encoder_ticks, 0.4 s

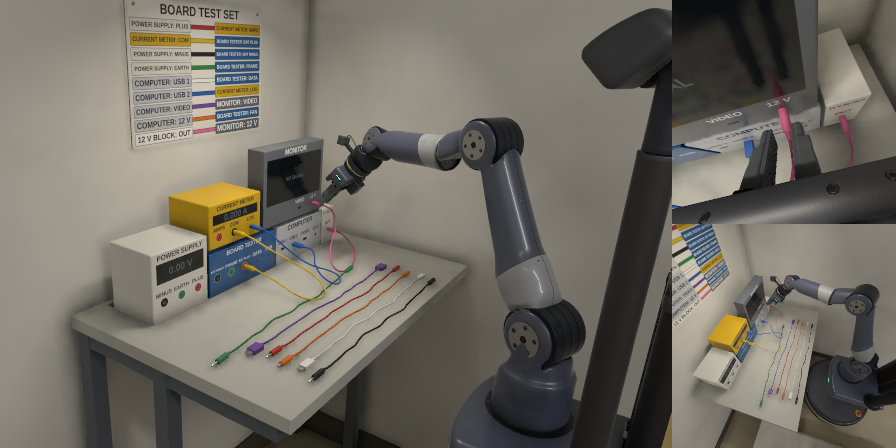R joints 24 35 60 21 47 -33, 682 -205 156, 66 1 -75, 1 -100 0, 17. Torso joints 275. Base. Camera -85 1008 569, 49 -81 -32, -85 -53 6
2316,2446,2736,2293,2588,1671,17,275,0,0,2048

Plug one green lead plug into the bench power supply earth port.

2278,2345,2856,2363,2606,1550,17,275,0,0,2048
